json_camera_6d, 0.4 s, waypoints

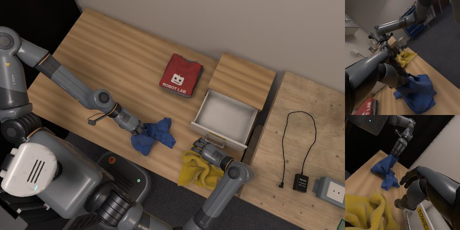R 120 165 1065, -33 1 94, -69 -69 -23, 45, tips 17 16 123, 26 77 125, 6 77 125, -15 78 121. L -165 75 1055, 18 40 90, -84 -42 35, 0, tips 16 -38 124, 24 -50 125, 6 -51 125, -13 -48 121. Base. Camera 1196, 0 -30 -95
{"right": {"position": [0.120, 0.165, 1.065], "rotation": [-0.648, 0.724, -0.238, -0.687, -0.690, -0.230], "gripper": 0.045, "thumb": [0.017, 0.016, 0.123], "index": [0.026, 0.077, 0.125], "middle": [0.006, 0.077, 0.125], "ring": [-0.015, 0.078, 0.121]}, "left": {"position": [-0.165, 0.075, 1.055], "rotation": [-0.514, 0.817, -0.263, -0.840, -0.415, 0.350], "gripper": 0.000, "thumb": [0.016, -0.038, 0.124], "index": [0.024, -0.050, 0.125], "middle": [0.006, -0.051, 0.125], "ring": [-0.013, -0.048, 0.121]}, "base": [0.000, 0.000, 0.000]}

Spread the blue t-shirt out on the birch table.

{"right": {"position": [0.119, 0.165, 1.065], "rotation": [-0.648, 0.724, -0.237, -0.687, -0.689, -0.228], "gripper": 0.045, "thumb": [0.017, 0.016, 0.123], "index": [0.026, 0.077, 0.124], "middle": [0.006, 0.077, 0.125], "ring": [-0.016, 0.078, 0.121]}, "left": {"position": [-0.175, 0.069, 1.056], "rotation": [-0.499, 0.822, -0.274, -0.848, -0.399, 0.348], "gripper": 0.000, "thumb": [0.020, -0.068, 0.109], "index": [0.023, -0.033, 0.117], "middle": [0.006, -0.042, 0.120], "ring": [-0.013, -0.047, 0.121]}, "base": [0.000, 0.000, 0.000]}
